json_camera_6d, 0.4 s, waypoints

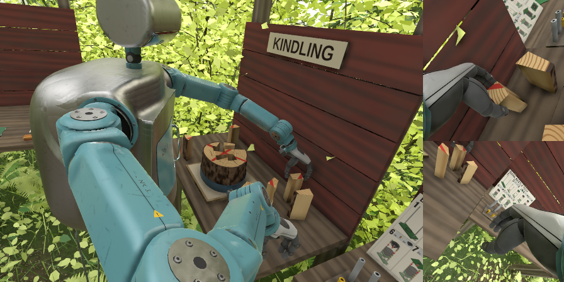R 158 284 592, -8 90 44, 96 -6 29, 39, tips 15 20 125, 21 74 126, 4 73 125. L 362 149 994, -8 89 46, -100 -9 1, 63, tips 15 -8 125, 21 -86 126, 4 -86 126. Base. Camera 1487, 8 -88 -46
{"right": {"position": [0.158, 0.284, 0.592], "rotation": [-0.285, -0.441, 0.851, 0.955, -0.058, 0.290], "gripper": 0.039, "thumb": [0.015, 0.020, 0.125], "index": [0.021, 0.074, 0.126], "middle": [0.004, 0.073, 0.125]}, "left": {"position": [0.362, 0.149, 0.994], "rotation": [-0.049, 0.454, -0.889, -0.996, -0.093, 0.007], "gripper": 0.063, "thumb": [0.015, -0.008, 0.125], "index": [0.021, -0.086, 0.126], "middle": [0.004, -0.086, 0.126]}, "base": [0.000, 0.000, 0.000]}

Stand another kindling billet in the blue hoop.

{"right": {"position": [0.158, 0.284, 0.592], "rotation": [-0.285, -0.440, 0.851, 0.955, -0.058, 0.290], "gripper": 0.039, "thumb": [0.016, 0.020, 0.125], "index": [0.021, 0.074, 0.126], "middle": [0.004, 0.073, 0.125]}, "left": {"position": [0.362, 0.149, 0.994], "rotation": [-0.049, 0.455, -0.889, -0.996, -0.093, 0.007], "gripper": 0.033, "thumb": [0.015, -0.022, 0.125], "index": [0.021, -0.072, 0.126], "middle": [0.004, -0.071, 0.126]}, "base": [0.000, 0.000, 0.000]}
